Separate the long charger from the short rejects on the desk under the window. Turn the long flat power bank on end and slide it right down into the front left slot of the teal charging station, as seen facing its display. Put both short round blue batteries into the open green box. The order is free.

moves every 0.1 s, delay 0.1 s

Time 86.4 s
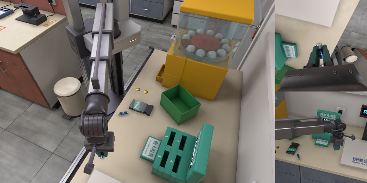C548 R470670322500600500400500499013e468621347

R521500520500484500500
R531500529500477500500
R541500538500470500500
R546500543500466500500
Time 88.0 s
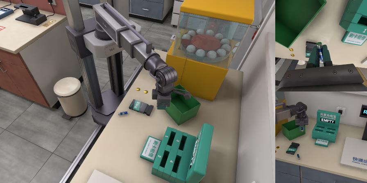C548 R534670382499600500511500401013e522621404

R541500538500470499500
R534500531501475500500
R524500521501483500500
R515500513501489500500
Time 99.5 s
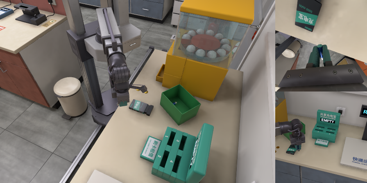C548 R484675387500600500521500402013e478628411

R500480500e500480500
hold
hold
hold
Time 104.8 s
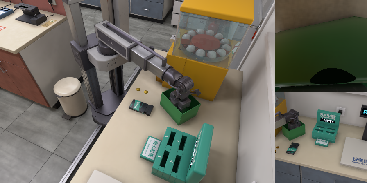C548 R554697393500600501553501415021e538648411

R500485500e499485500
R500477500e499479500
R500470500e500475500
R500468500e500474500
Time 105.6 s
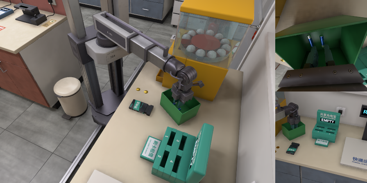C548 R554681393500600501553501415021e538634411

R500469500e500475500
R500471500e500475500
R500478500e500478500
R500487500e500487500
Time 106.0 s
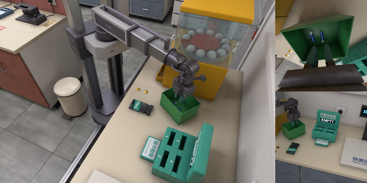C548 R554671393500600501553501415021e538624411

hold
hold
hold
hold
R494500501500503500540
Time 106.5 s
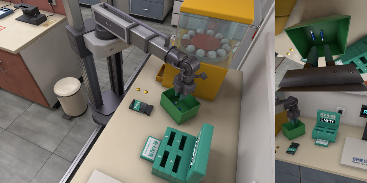C548 R554669393500600501553501415021e538620411

R487500502500507500540
R472500504500513500540
R460500506500519500540
R447500508500525500540
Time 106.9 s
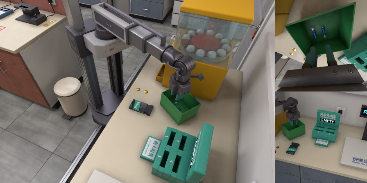C548 R546669394500600501540501408036e530620413

R440500509499529500540
R436500509499530500540
R435500509500531500540
R437500509500530500500
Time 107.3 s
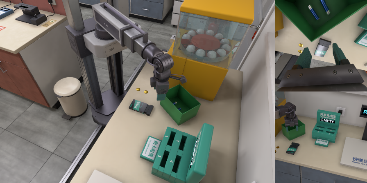C548 R522669397501600500502500400072e508620418

R439500509500529501500
R447500508500526501500
R456500506500521501500
R469500504500515501500
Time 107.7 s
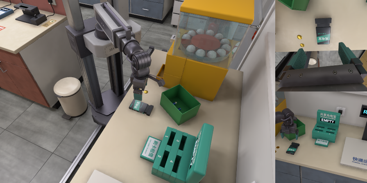C548 R504669400501600500471500404094e494620422

R480500502500509501500
R491500501
R497500500500502500500
hold
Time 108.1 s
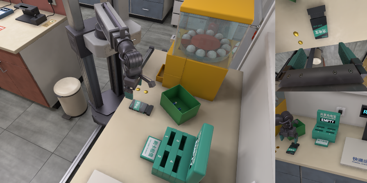C548 R497669401500600500461500408094e487620424

R500500500500500500500
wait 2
R500502500
R500509500e500509500
R500518500e500518500
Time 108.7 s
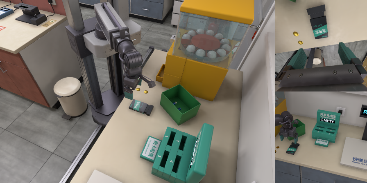C548 R497670401500600500461500408094e487621424

R500526500e500524500
R500531500e500526500
R500533500e500526500
R500532500e500526500
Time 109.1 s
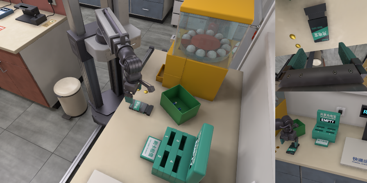C548 R497678401500600500461500408094e487628424

R500529500e500525500
R500521500e500521500
hold
hold
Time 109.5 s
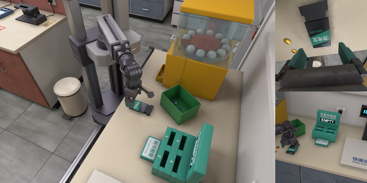C548 R497688401500600500461500408094e487638424

hold
hold
hold
R500502500
R500508500e500509500
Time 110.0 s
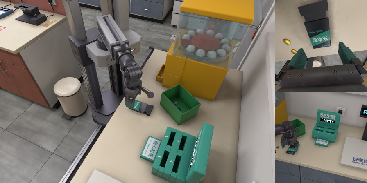C548 R497688401500600500461500408094e487639424

R500517500e500517500
R500524500e500523500
R500526500e500526500
R500522500e500522500
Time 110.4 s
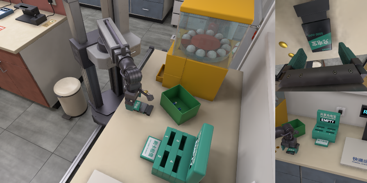C548 R497695401500600500461500408094e487646424

R500513500e500513500
hold
hold
hold
hold
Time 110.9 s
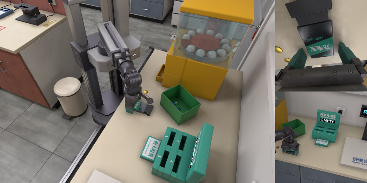C548 R497698401500600500461500408094e487650424

R500500500500500500460
R500500500500500500460
R500500500500500500460
hold
R500500500500500500460
R500500500500500500460
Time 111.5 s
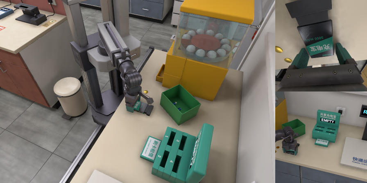C548 R497698401500600500461500408071e487650424

R500500500500500500460
R500500500500500500490
R500500500500500500490
R500500500500500500490
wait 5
R500498500
R500493500e501493500
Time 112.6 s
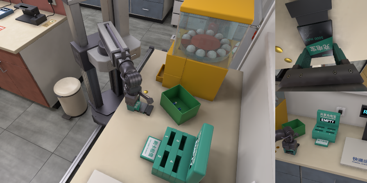C548 R497698401500600500461500408064e487650424

R500487500e500487500
R500483500e500483500
R500486500e500486500
hold
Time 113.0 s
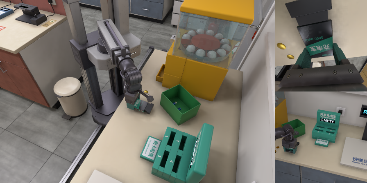C548 R497693401500600500461500408064e487644424

hold
hold
hold
R502500498499504499500
R505500494499509497500
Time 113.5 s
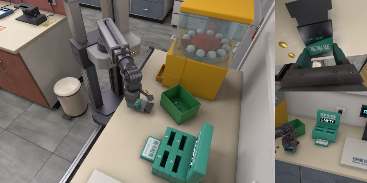C548 R497693401500600500460500408064e487644424

R509499488498517493500
R512499483498524489500
R516497479497531484500
R518495476498535481500
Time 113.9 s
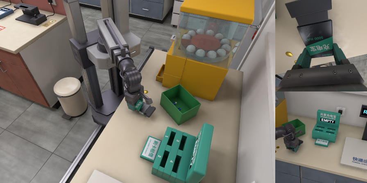C548 R501692395512599495436504424064e486644421

R519491475499536477500
R519488475500535474500
R519485476502533472500
R519481476504532470500
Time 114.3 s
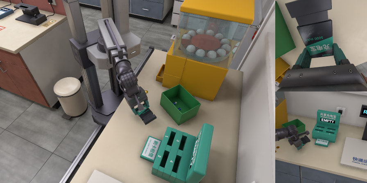C548 R508688386537591484413529460064e482644417

R519478476506529469500
R518474476507528468500
R518470476510526467500
R517467477512524466500
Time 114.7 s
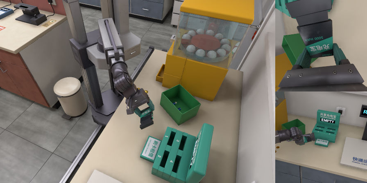C548 R514681378560576475421560492064e479644415

R517464477513522465500
R517462477515520464500
R517461477517518464500
R517460476519515463500
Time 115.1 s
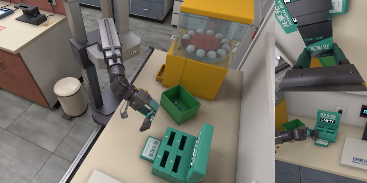C548 R521668369580550467457587524064e476644411

R517460476521513464500
R516461476522511464500
R517462476525508465500
R517465475526506467500
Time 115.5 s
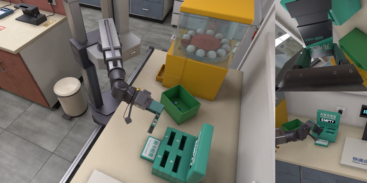C548 R528652359591517462509582557064e478644402

R517472474530504470500
R517480474533503474500
R518488474536501478500
R517495474536501482500
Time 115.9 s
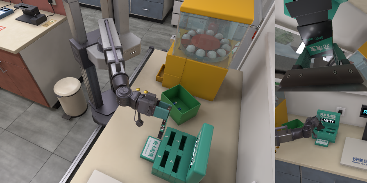C548 R534645351592501461533550580064e482644395

R515498477532500486500
R512499482527500489500
R509499488519500492500
R505500492512501495500
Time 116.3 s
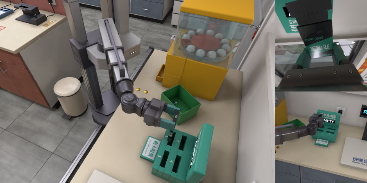C548 R539644342592500461539505592064e488644385

R502500496
hold
R500500500
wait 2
R500503500e500503499
R500509500e500510499
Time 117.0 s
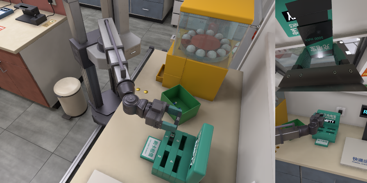C548 R540644341592500460540500592064e488644384

R500518500e500518499
R500523500e500523499
R500523500e500523499
R500516500e500517499
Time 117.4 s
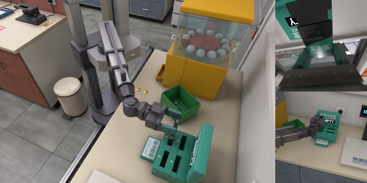C548 R540649341592500460540500592064e488649384

R500508500
hold
hold
hold
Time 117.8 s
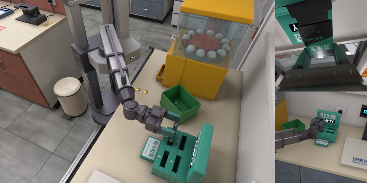C548 R540654341592500460540500592064e488654384

hold
R500504500e500504499
R500511500e500512499
R500519500e500519499
R500522500e500522499
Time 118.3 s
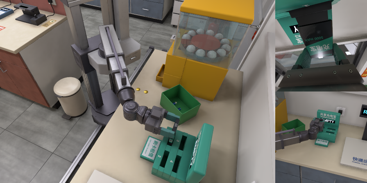C548 R540657341592500460540500592064e488657384

R500519500e500519499
hold
hold
hold
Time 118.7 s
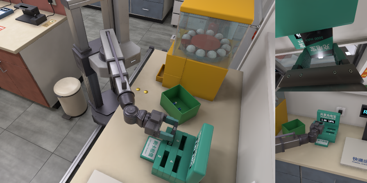C548 R540662341592500460540500592064e488662384

hold
R500500500
R500501500
R500502500
R500504499
R500504499
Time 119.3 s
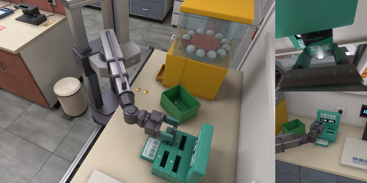C548 R540663341592500460540500592064e488662384

R500505499e500505499
R501505500e500505499
R501506500e500506500
R501505500e500505500
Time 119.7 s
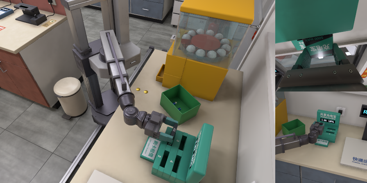C548 R540665341592500460540500592064e489665384

R500504500e500504499
R500503500e500504499
R500504499e500503499
hold
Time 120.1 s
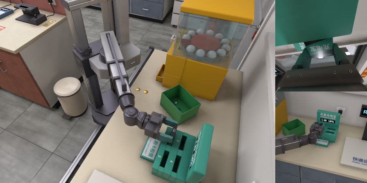C548 R540665341592499460540500592064e488666384

R501501499500500500500
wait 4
R501501499500500500500
hold
hold
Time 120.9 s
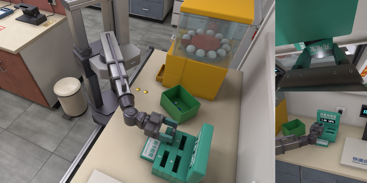C548 R540665341592498460540500592064e488666384

R501501499
R501501499500500500513
hold
hold
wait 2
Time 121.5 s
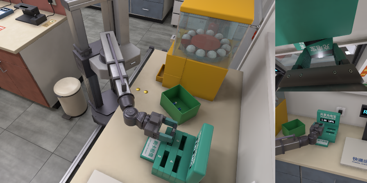C548 R540666341592498460540500592070e488666384

hold
hold
hold
R496501502500500500518
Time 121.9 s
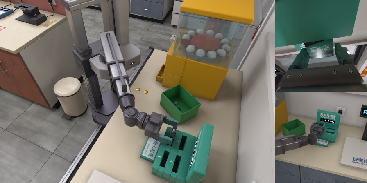C548 R540666341592498460540500592077e488666384

R490501504500500501500
R480501509
R472500512
R469500514
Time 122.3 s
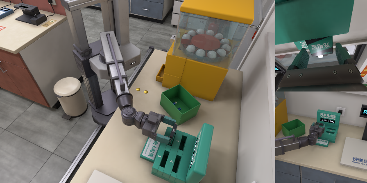C548 R537666342592499460540501592083e485666386

R471500512
R479500509
R486500506
R493500503
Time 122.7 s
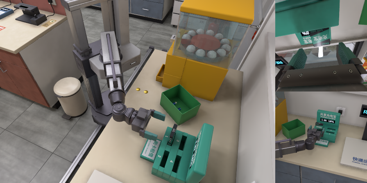C548 R526666347592499460540501592094e476666391

hold
hold
hold
hold
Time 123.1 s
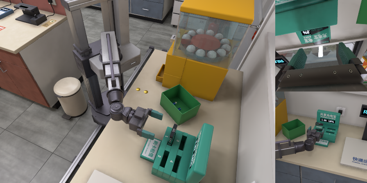C548 R524666348592499460540501592094e475666392

hold
hold
hold
hold
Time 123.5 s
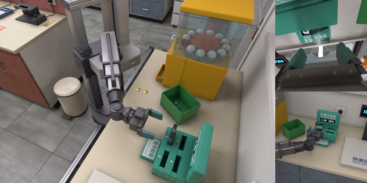C548 R524666348592499460540501592094e475666392

hold
hold
hold
hold
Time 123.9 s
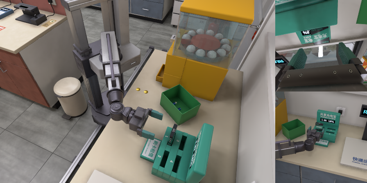C548 R524666348592499460540501592094e475666392

done
